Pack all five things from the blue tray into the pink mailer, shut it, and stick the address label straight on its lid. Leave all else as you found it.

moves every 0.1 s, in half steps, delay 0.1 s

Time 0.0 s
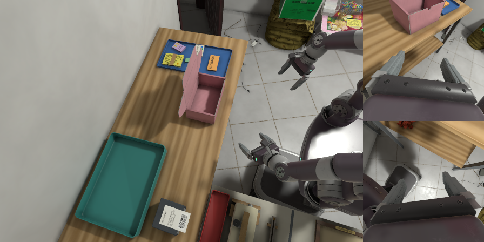C565 R602732401462591483463502593094e655641363 L551734327463558572590503544094e611645276

hold
R503502501504490501500 L487494481500494500500
R506510506513474500500 L467488454500486500500
R508518512523452498500 L450482431500480500500
R510524516532434499500 L438476416500476500500
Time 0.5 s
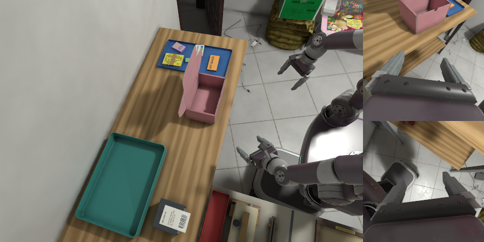C565 R603733402465592484451496587094e655641364 L546733321459558570587502549094e611644275

R511526519534422499500 L433474407500472500500
R513526519533418497500 L432476405500472500500
R511524519531416498500 L430476404498472501500
R509524520531416498500 L430476404498472501500
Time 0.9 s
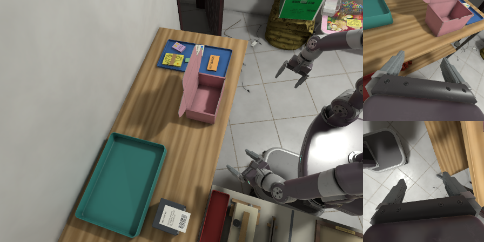C565 R605739406474596490412481543094e652642367 L532728302446558561576502565094e610644273

R509524520528416496500 L440476415498474501500
R509522520528416494500 L452480430498478501500
R507520521526416495500 L469486456500486500500
R505520520524416496500 L486494479
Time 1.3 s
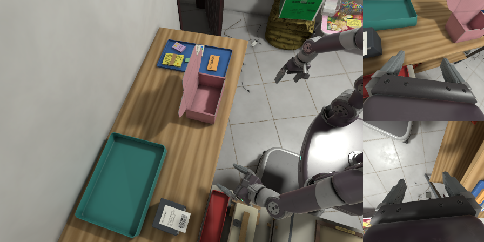C565 R607744411482598496404481479094e649643371 L521724285437559551564502576094e606644270

R505520520523416494500 L496498495499498503500
R504520518523416492500 L500498500499498503500
R502520518520414491500
R500518519518414491500
